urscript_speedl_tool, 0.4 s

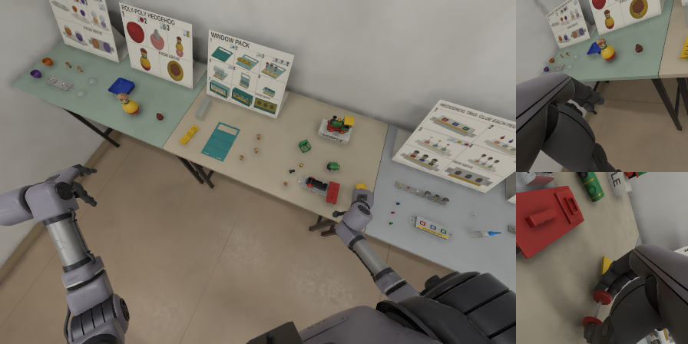R 445 860 186, 48 87 -11, 23 0 97, 38, tips 14 20 124, 23 73 125, 5 73 125, -11 40 61, -27 38 56. L -553 632 192, 0 100 0, 36 0 -93, 96, tips 15 12 123, 26 -105 124, 5 -106 125, -16 -106 122, -40 -102 103. Base. Camera 882, 0 93 36, 100 0 0

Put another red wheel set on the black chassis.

speedl(in_tool([0.036, 0.024, -0.148, 0.04, 0.32, 0.10]), a=5) # right
rq_move(194) # right
set_thumb([-0.002, -0.025, 0.015]) # right
set_index([0.000, 0.013, 0.005]) # right
set_middle([0.000, 0.010, 0.005]) # right
set_ring([0.000, 0.003, -0.009]) # right
set_little([0.000, 0.003, -0.007]) # right
speedl(in_tool([0.000, 0.000, 0.000, 0.00, 0.00, 0.00]), a=5) # left
rq_move(0) # left
set_thumb([0.000, 0.000, 0.000]) # left
set_index([0.000, 0.000, 0.000]) # left
set_middle([0.000, 0.000, 0.000]) # left
set_ring([0.000, 0.000, 0.000]) # left
set_little([0.000, 0.000, 0.000]) # left
set_base([0.000, 0.000, 0.000])
